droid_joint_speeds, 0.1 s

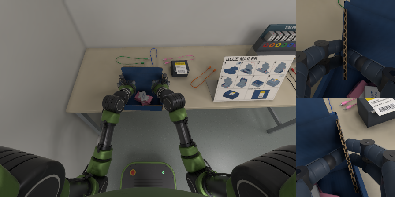R joints -19 -4 123 18 -49 98, 597 -77 975, 86 -14 -50, -21 -97 -9, 0, tips 0 -6 142, 12 7 144, -12 10 145. L joints -13 -7 126 19 -50 96, 589 132 974, 84 22 -50, 29 -95 8, 0, tips 0 5 142, 12 -10 145, -12 -9 145. Torso joints 585. Base. Head 0 58. Camera 99 1 1577, 53 0 -85, 0 -100 0

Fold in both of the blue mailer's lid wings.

[0.01, -0.44, -0.29, 1.22, 1.06, -1.56, 1.00, 0.000, 0.000, 0.000, 0.000, 0.000, 0.000, 0.000, 0.000, 0.000, 0.02, -0.45, -0.32, 1.36, 1.10, -1.67, 1.00, 0.000, 0.000, 0.000, 0.000, 0.000, 0.000, 0.000, 0.000, 0.000, -0.001, 0.000, 0.000, 0.00, 0.00, 0.00]
